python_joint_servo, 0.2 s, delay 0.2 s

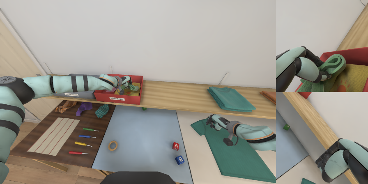R joints -26 106 -10 128 3 -25 107, 359 -397 317, 26 4 -97, 96 13 26, 0, tips 18 37 67, 14 40 104, 5 37 63. L joints 85 52 -88 97 39 -32 80, 584 52 420, 37 -25 -90, -74 50 -45, 6, tips 14 -26 106, 17 -45 106, 2 -45 105. Torso joints 412. Base. Head 0 40. Camera 81 -1 794, 76 0 -65, 0 -100 0
right.servo_j([-0.456, 1.857, -0.175, 2.235, 0.060, -0.438, 1.872])
right.gripper.move(0.000)
right.move_thumb(0.018, 0.037, 0.067)
right.move_index(0.014, 0.040, 0.104)
right.move_middle(0.005, 0.037, 0.063)
left.servo_j([1.478, 0.912, -1.532, 1.700, 0.686, -0.553, 1.398])
left.gripper.move(0.006)
left.move_thumb(0.014, -0.026, 0.106)
left.move_index(0.017, -0.045, 0.106)
left.move_middle(0.002, -0.045, 0.105)
torso.move(0.412)
base.move(0.000, 0.000, 0.000)
head.move(0.000, 0.700)

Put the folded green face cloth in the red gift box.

right.move_thumb(0.018, 0.037, 0.068)
right.move_middle(0.006, 0.037, 0.063)
left.servo_j([1.554, 0.904, -1.598, 1.735, 0.850, -0.665, 1.416])
left.gripper.move(0.000)
left.move_thumb(0.015, -0.050, 0.096)
left.move_index(0.016, -0.029, 0.100)
left.move_middle(0.003, -0.038, 0.102)
head.move(0.002, 0.699)
